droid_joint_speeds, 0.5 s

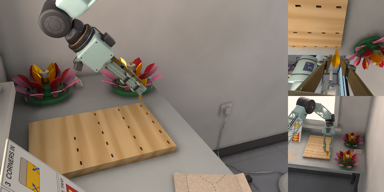R joints -13 54 77 -20 88 -12, 768 59 115, -51 -47 -72, 58 -80 11, 39. Torso joints 28. Base. Camera 465 843 506, 29 -84 -46, -94 -33 0

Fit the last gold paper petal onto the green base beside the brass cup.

[0.02, 0.12, -0.12, 0.01, 0.14, -0.24, 0.78, 0.000, 0.000, 0.000, 0.000]
